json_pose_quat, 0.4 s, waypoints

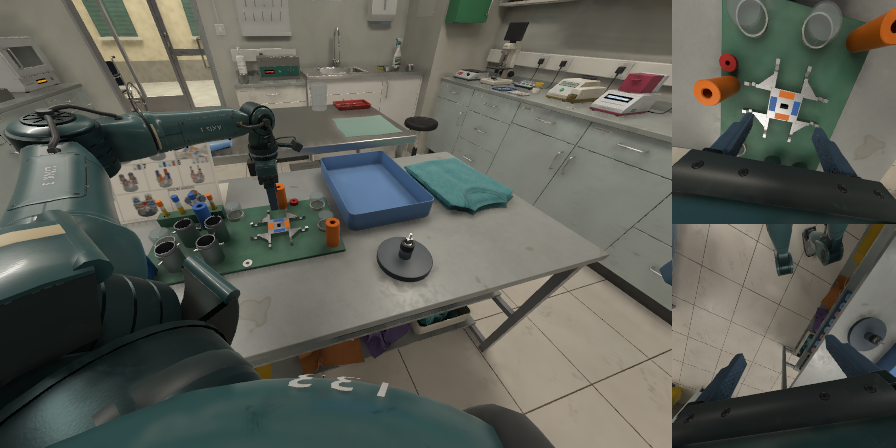R 370 -190 332, 0 0 -100, 0 100 0, 110. L 433 499 132, 0 0 -100, -66 -75 0, 82. Base. Head 35 41. Camera 98 49 491, 62 43 -66, 57 -82 0
{"right": {"position": [0.370, -0.190, 0.332], "rotation": [0.000, 0.000, -1.000, 0.000], "gripper": 0.110}, "left": {"position": [0.433, 0.499, 0.132], "rotation": [0.001, -0.936, 0.352, 0.001], "gripper": 0.082}, "base": [0.000, 0.000, 0.000], "head": [0.610, 0.714]}

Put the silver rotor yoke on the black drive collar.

{"left": {"position": [0.431, 0.500, 0.026], "rotation": [0.005, -0.938, 0.346, 0.001]}, "head": [0.609, 0.714]}
